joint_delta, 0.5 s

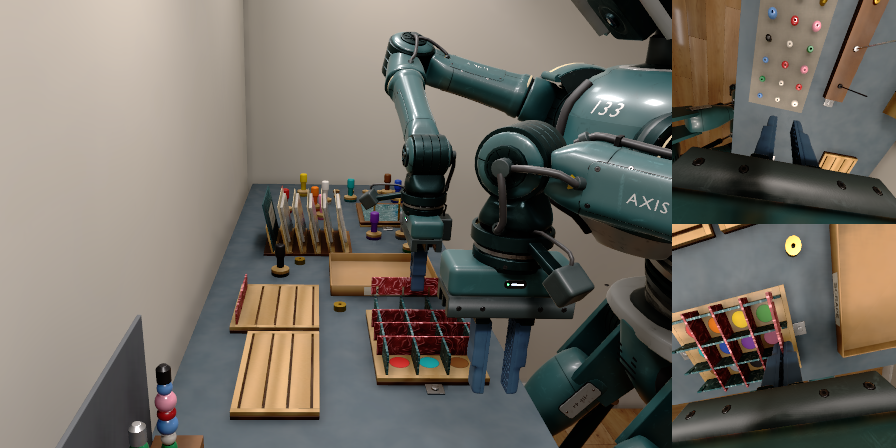R joints 108 19 -115 118 -84 66 -86, 339 -38 71, 1 0 -100, 1 -100 0, 2. L joints 112 87 -104 126 96 -96 -50, 331 363 152, 1 0 -100, 100 1 1, 20. Torso joints 343. Base. Camera 495 853 466, -2 -95 -32, -100 2 2

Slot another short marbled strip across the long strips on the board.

R486493471495473469505498 L501500501500502498500500 T499 B500500500
